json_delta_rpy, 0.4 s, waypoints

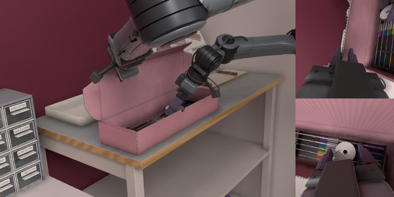R 562 -85 39, 55 12 -82, 22 -98 0, 82. L 619 136 222, 66 -65 -39, -46 5 -88, 26. Base. Camera -26 971 464, 52 -79 -31, -84 -53 -5

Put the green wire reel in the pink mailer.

{"right": {"position": {"x": -29.5, "y": -12.8, "z": 53.4}, "rotation": {"roll": 0.4, "pitch": 0.2, "yaw": 1.0}, "grip": 0.45}, "left": {"position": {"x": -33.2, "y": 43.1, "z": 27.2}, "rotation": {"roll": 0.2, "pitch": 3.9, "yaw": -0.8}}, "base": {"forward": 0.0, "left": 0.2, "turn_left": 0.0}}
